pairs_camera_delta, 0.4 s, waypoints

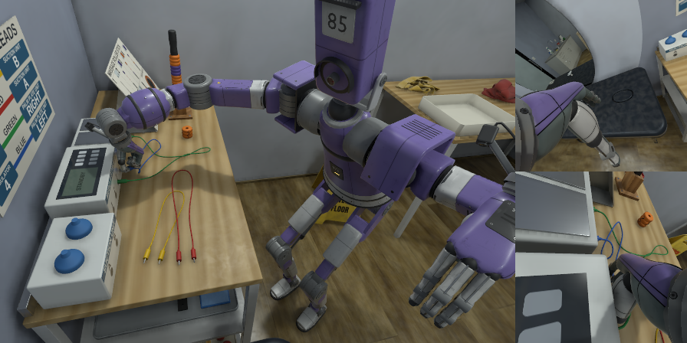R -459 3 1048, -23 91 33, 32 -25 91, 0, tips 8 40 104, 20 59 106, 6 45 63, -10 43 56. L 252 144 407, -8 76 64, 78 -35 52, 96, tips 15 12 123, 21 -106 124, 4 -106 125, -13 -107 122. Base. Camera 1517, 8 -76 -64

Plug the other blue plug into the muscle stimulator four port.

R: position x=+6 y=-1 z=+1 rotation rx=-0.1 ry=+0.0 rz=+0.0 thumb thumb_x=+9 thumb_y=+11 thumb_z=-4 index index_x=+2 index_y=-16 index_z=-13 middle middle_x=+0 middle_y=+0 middle_z=+0 ring ring_x=+0 ring_y=-1 ring_z=+1 | L: position x=-1 y=+0 z=+0 | base forward=+0 left=+0 turn_left=+0.0
